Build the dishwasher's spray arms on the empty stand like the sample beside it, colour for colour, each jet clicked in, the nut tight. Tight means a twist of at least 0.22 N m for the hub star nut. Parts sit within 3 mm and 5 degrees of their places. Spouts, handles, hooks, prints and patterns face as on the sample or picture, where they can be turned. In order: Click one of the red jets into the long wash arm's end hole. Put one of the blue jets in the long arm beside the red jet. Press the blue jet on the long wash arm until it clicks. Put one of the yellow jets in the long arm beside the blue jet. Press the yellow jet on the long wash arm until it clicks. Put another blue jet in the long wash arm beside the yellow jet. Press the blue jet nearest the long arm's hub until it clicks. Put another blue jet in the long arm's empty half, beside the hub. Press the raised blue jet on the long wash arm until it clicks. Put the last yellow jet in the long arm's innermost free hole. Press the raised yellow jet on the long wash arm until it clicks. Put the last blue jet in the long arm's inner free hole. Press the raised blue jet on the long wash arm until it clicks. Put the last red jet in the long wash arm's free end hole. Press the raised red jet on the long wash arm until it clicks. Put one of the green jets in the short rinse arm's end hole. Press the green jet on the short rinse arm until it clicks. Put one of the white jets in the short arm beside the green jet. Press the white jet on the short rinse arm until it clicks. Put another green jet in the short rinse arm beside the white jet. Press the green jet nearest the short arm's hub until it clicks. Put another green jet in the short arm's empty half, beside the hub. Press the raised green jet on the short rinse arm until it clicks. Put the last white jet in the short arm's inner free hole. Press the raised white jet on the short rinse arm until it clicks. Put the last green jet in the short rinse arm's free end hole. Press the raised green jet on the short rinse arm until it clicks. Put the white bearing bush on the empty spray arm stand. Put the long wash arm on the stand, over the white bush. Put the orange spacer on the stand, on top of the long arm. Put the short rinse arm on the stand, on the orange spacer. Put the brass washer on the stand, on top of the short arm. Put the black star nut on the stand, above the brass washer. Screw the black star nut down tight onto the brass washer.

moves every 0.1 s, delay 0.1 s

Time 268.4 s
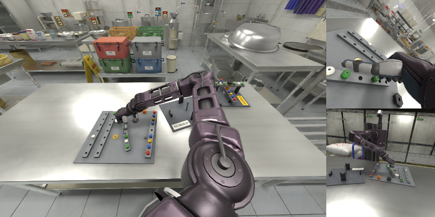C545 R444620342482598502402482510009t586503573i516525578m504525565r492532549l482532546e537556338 E448544

R500508498501500507500t509508483i500501494m500504495
R500508498501500507500t508509482i500501494m500504495
R500507498501500506500t506510480i500502494m500504495
R501505498500500505500t504507485i500502494m500504495
Ri500502494
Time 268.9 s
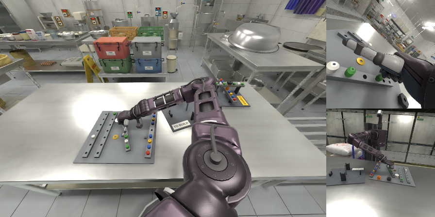C545 R444624341470595503405470509000t601516545i516526568m504531557r492532549l483532546e540562337 E448544

R500501499i501503495
Rt500501499i501503495
Ri501503495
Ri500501498l501501500
R500504499501500500500i500501499
